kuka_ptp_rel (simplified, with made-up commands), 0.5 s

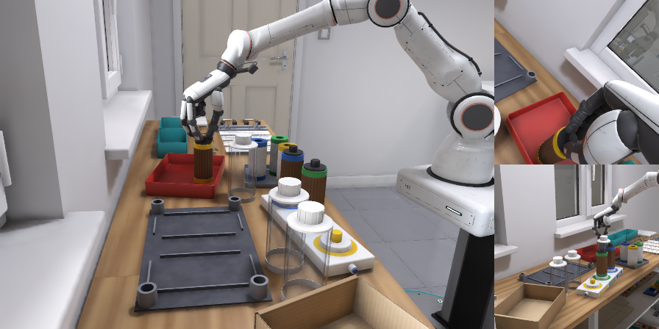R joints 41 38 74 21 52 -75, 682 -396 154, 0 1 -100, 100 1 0, 13, tips 22 48 177, 34 81 178, 9 81 178, -14 58 86, -30 57 78. Torso joints 467. Base. Camera 1004 760 484, -35 -87 -33, -93 37 3

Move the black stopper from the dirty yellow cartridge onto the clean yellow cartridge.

PTP_REL {A1 0.01, A2 -0.37, A3 -0.10, A4 -0.38, A5 0.46, A6 0.22}
GRIP(0.0)
SET_thumb({thumb_x 0.7, thumb_y 4.3, thumb_z -1.9})
SET_index({index_x -0.4, index_y -2.1, index_z -1.5})
SET_middle({middle_x 0.4, middle_y -2.2, middle_z -0.9})
SET_ring({ring_x 0.4, ring_y 0.6, ring_z -1.4})
SET_little({little_x -0.6, little_y 1.3, little_z -2.1})
